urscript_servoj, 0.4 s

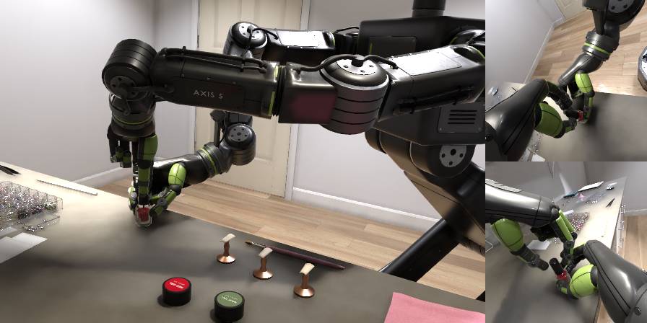R joints 93 -1 -131 83 -164 57 9, 610 94 27, 50 66 -56, 82 -58 4, 19, tips 15 28 125, 25 62 126, 6 62 125, -10 43 56, -22 42 51. L joints 79 14 -65 37 100 -84 -74, 614 99 71, 1 2 -100, 5 100 2, 24, tips 16 -27 125, 24 -67 125, 6 -67 126, -10 -40 64, -22 -40 56. Torso joints 297. Camera 654 796 314, -28 -92 -27, -96 28 6
servoj([1.6168, -0.0121, -2.2858, 1.4402, -2.8606, 1.0007, 0.1554]) # right
rq_move(205) # right
set_thumb([0.015, 0.028, 0.125]) # right
set_index([0.025, 0.062, 0.126]) # right
set_middle([0.006, 0.062, 0.125]) # right
set_ring([-0.010, 0.043, 0.056]) # right
set_little([-0.022, 0.042, 0.051]) # right
servoj([1.3842, 0.2461, -1.1356, 0.6439, 1.7447, -1.4609, -1.2906]) # left
rq_move(190) # left
set_thumb([0.016, -0.027, 0.125]) # left
set_index([0.024, -0.067, 0.125]) # left
set_middle([0.006, -0.067, 0.126]) # left
set_ring([-0.010, -0.040, 0.064]) # left
set_little([-0.022, -0.040, 0.056]) # left
set_torso([0.297])

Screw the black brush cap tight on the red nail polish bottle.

servoj([1.6135, -0.0128, -2.2881, 1.4364, -2.8578, 0.9969, 0.1534]) # right
rq_move(245) # right
set_thumb([0.016, 0.057, 0.115]) # right
set_index([0.021, 0.045, 0.119]) # right
set_middle([0.006, 0.049, 0.120]) # right
set_little([-0.021, 0.042, 0.051]) # right
servoj([1.3121, 0.4740, -1.2027, 1.1562, 1.5265, -1.1198, -0.4777]) # left
rq_move(191) # left
set_thumb([0.016, -0.028, 0.125]) # left
set_ring([-0.010, -0.040, 0.066]) # left
set_little([-0.022, -0.039, 0.059]) # left
